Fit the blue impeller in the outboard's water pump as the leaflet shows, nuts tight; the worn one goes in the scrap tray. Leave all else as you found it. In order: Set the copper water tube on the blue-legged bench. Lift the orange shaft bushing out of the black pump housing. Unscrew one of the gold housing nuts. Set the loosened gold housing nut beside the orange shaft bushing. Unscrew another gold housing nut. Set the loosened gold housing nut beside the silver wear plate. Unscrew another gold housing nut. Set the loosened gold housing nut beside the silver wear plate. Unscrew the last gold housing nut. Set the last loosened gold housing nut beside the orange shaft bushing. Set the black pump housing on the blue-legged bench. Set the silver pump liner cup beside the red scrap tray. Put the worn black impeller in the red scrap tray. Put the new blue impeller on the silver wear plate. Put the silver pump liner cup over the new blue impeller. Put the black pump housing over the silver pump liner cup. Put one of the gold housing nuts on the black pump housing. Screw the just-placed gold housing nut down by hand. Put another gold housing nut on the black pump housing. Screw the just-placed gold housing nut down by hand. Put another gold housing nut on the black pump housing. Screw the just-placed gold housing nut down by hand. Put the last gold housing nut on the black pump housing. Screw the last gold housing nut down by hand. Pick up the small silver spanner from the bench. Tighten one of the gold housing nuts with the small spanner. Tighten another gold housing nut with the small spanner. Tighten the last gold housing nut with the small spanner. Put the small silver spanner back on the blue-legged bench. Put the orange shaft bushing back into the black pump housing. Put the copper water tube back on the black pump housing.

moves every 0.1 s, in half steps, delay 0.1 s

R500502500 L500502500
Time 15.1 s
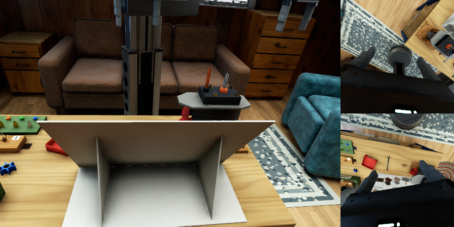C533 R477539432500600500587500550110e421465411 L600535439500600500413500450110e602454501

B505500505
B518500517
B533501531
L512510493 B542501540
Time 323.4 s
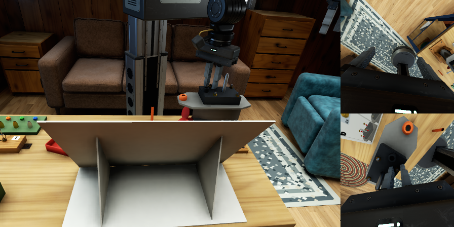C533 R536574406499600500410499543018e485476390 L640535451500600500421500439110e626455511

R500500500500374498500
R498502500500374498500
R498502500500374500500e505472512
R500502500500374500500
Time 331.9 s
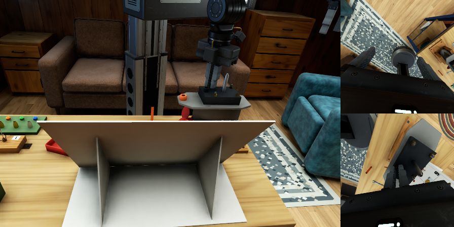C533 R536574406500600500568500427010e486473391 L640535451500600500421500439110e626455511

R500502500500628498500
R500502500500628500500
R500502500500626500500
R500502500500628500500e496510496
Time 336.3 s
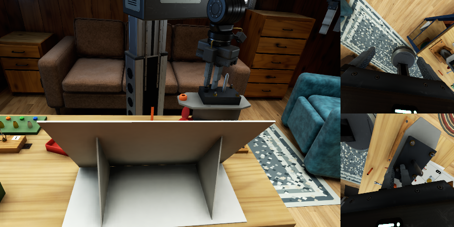C533 R536574406500600500586500448018e488470393 L640535451500600500421500439110e626455511

R498502502500382500483
R498504500500422500500
R500502498500466500500
hold
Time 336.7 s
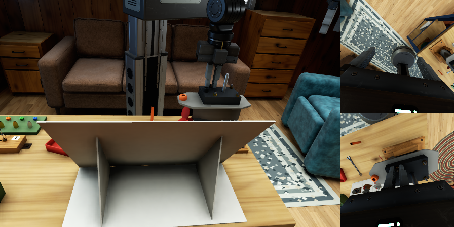C533 R536574406500600500599500513010e487470393 L640535451500600500421500439110e626455511

hold
hold
R500502500500550500500
R500502500500598500500
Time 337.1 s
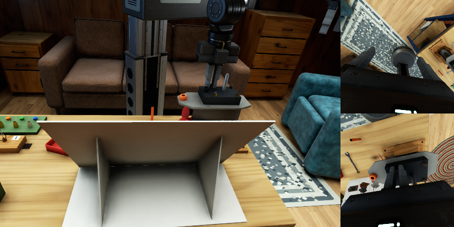C533 R536574406500600500600500504010e487471392 L640535451500600500421500439110e626455511

R500502500500624500500
R500502500500626500500e491510493
R500502500500626500500
R500502500500626500500
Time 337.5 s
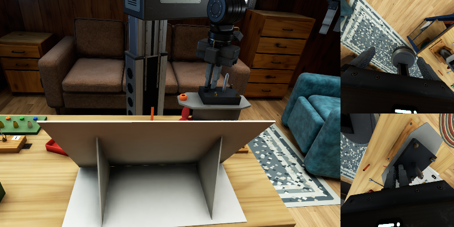C533 R536574406500600500568500427010e486474391 L640535451500600500421500439110e626455511

R500502500498628500500
R500502500498628500500e494510494
R500502500500626500500
R500502500500626500500
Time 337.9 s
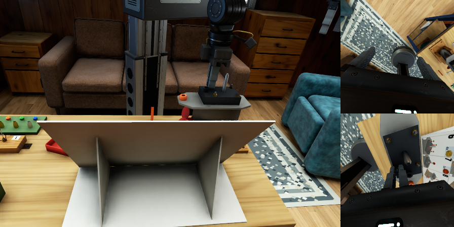C533 R536574406500600500487500401010e485478389 L640535451500600500421500439110e626455511

R500502500500626500500
R500502500498628500500e494510494
R500502500498626500500
R500502500500626500500e496500498
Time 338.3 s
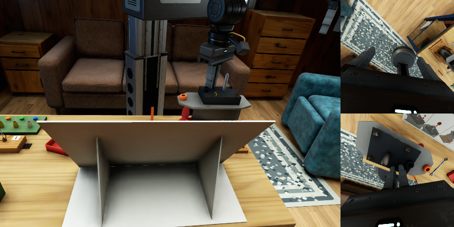C533 R536574406500600500416500445010e484482388 L640535451500600500421500439110e626455511

R500502500500628500500e496488500
R500502500500626500500
R500502500500628500500e496502498
R500502500500626500500e500490502
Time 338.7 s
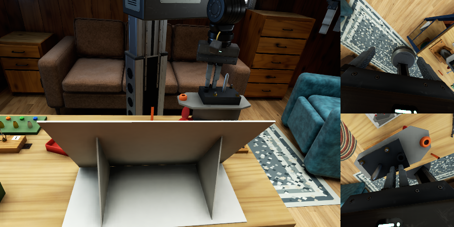C533 R536574406500600500405500530010e483483388 L640535451500600500421500439110e626455511

R500502500500626500500e502486504
R500502500500628500500
R500502500500626500500e498498500
R500502500500626500500e502488504
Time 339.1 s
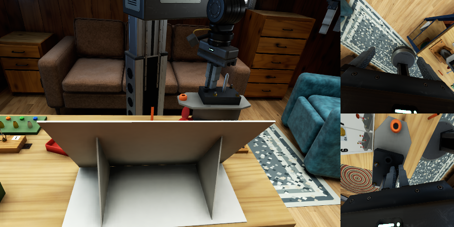C533 R536574406500600500461500592010e483483388 L640535451500600500421500439110e626455511

R500502500500626500500
R500502500500620500510
R500502500500580500508
R500502500500534500500
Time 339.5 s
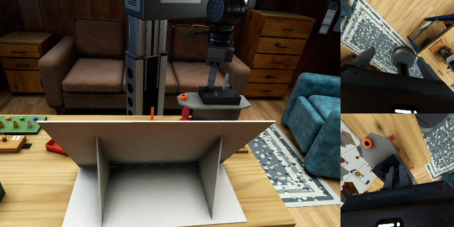C533 R536574406500600500531500595019e483483388 L640535451500600500421500439110e626455511

hold
R498502502500492500500e498484502
R498502502500450500500
R500502500500406500500
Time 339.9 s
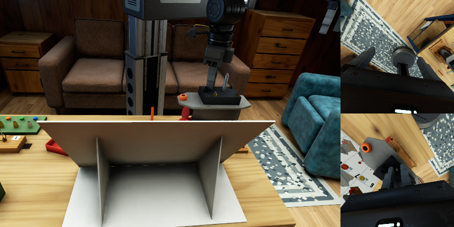C533 R536575406500600500533500594018e483483388 L640535451500600500421500439110e626455511

R500502500500380500500
R500502500500374500500e505474508
R500502500500372500500
R500500500500374500500
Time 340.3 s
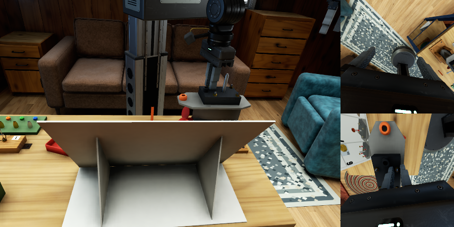C533 R536575406500600500456500590018e484480388 L640535451500600500421500439110e626455511

R500502500500372500500
R500502500500372500500e509472511
R500502500500374500500
R500500500500372500500
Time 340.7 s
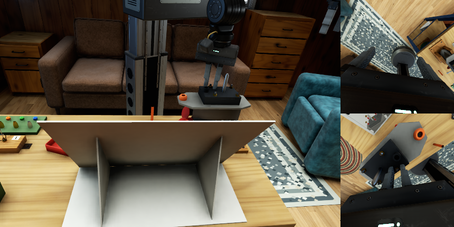C533 R536575406500600500401500513018e485475390 L640535451500600500421500439110e626455511

R500502500500372500500
R500502500500372500500e507474512
R498502500500372500500
R500500500500374500500
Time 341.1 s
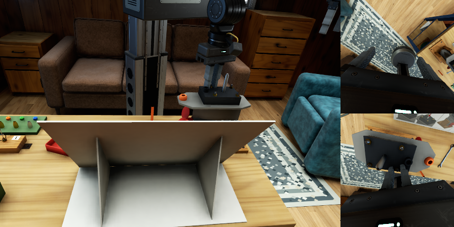C533 R536574406500600500426500432018e487472392 L640535451500600500421500439110e626455511

R500502500500372500500
R500502500500374500500e496492500
R500502500500374500500
R498502500500374500500e494500496
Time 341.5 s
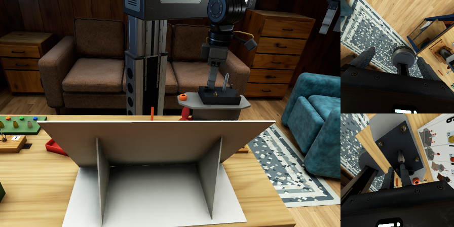C533 R536574406500600500494500400018e488470393 L640535451500600500421500439110e626455511

R500502500502374500500
R500502500502374500500
R500502500500372500500e496496500
R500502500500372500500
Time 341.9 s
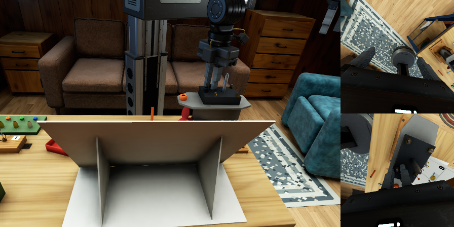C533 R536574406500600500580500439018e487470393 L640535451500600500421500439110e626455511

R498504502500372500500
R500502500500382500483
R500502500500422500500
R500500500500466500500
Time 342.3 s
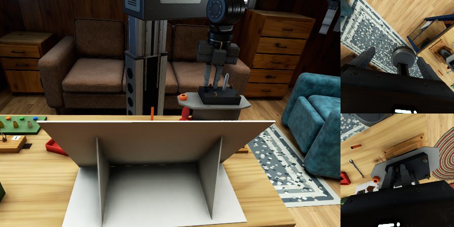C533 R536575406500600500599500510017e488469394 L640535451500600500421500439110e626455511

R500500500500492500500
hold
hold
R500502500500508500500
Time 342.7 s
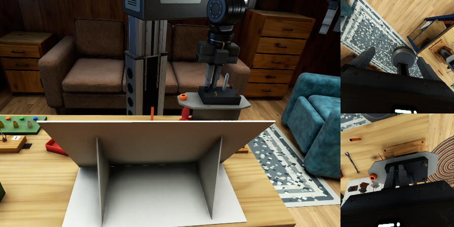C533 R536575406500600500599500514010e488469394 L640535451500600500421500439110e626455511

R500502500500546500500
R500502500500588500500
R500502500500612500500
R500502500500618500500e491508493
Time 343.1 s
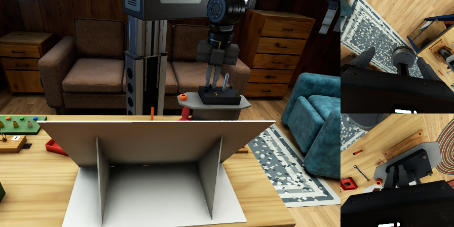C533 R536575406500600500594500465010e487471392 L640535451500600500421500439110e626455511

R500502500500618500500
R500502500500620500500
R500502500500620500500
R500502500500618500500
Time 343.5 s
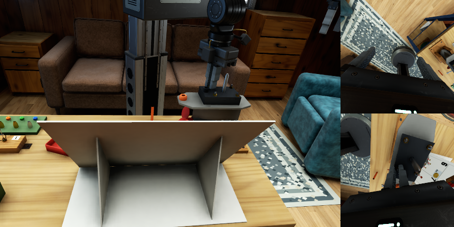C533 R536575406500600500539500408010e486475391 L640535451500600500421500439110e626455511

R500502500498620500500e494508494
R500502500498620500500
R500502500498620500500
R500502500500620500500
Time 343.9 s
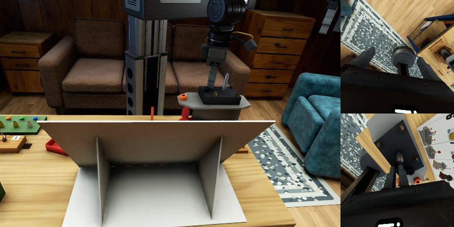C533 R536575406500600500459500409010e485478389 L640535451500600500421500439110e626455511

R500502500500618500500e492506495
R500502500500618500500
R500502500500618500500
R500502500500618500500
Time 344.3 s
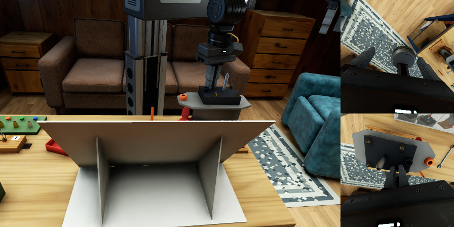C533 R536575406500600500406500467010e484482388 L640535451500600500421500439110e626455511

R500502500500618500500e498496500
R500502500498620500500e502484504
R500502500498618500500
R500502500500618500500
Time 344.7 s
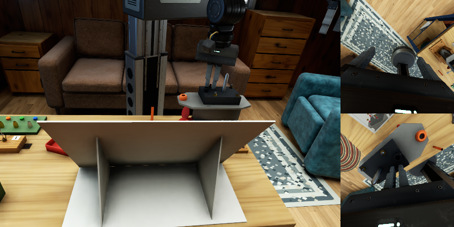C533 R536575406500600500407500537010e483482388 L640535451500600500421500439110e626455511

R500502500500620500500e500492502
R500502500500618500500e498482502
R500502500500618500500
R500502500500612500500
